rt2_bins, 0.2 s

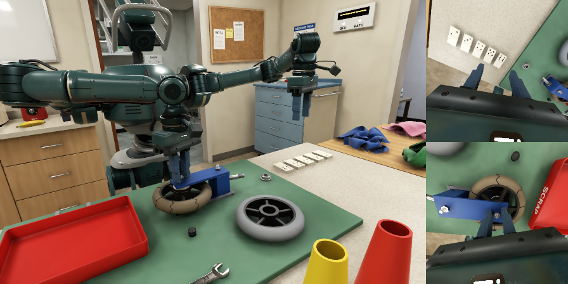R 465 -35 102, 0 0 -100, 35 -94 0, 20. L 463 385 195, 0 0 -100, 27 -96 0, 56. Base. Camera 970 -215 360, -83 46 -31, 49 87 -5

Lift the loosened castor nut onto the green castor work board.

0 127 128 128 128 128 40 208 128 128 128 128 128 128 125 128 128 128
